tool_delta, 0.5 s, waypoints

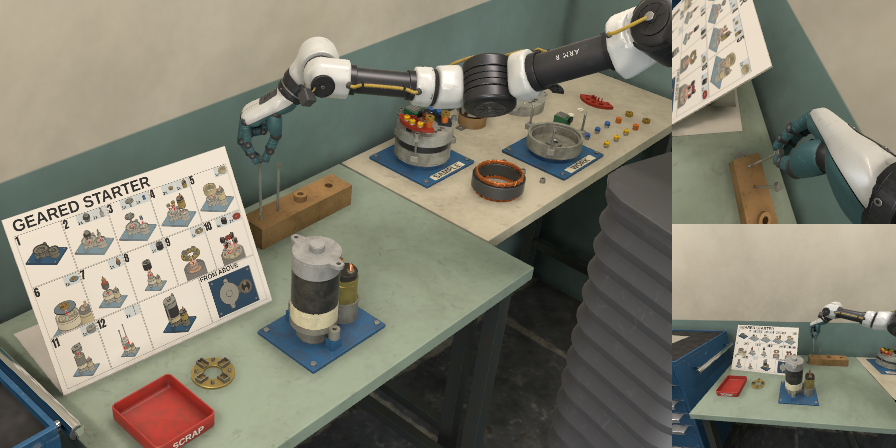R -100 909 1589, 0 100 0, -100 0 -1, 3, tips 15 38 125, 24 56 126, 7 56 125, -10 42 60, -22 40 55. Base. Camera 1107, 3 56 83, 100 -5 0

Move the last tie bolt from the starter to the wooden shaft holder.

R497498513498502500497t501506498i499496498m500498499r500500500l501500500 B500500500
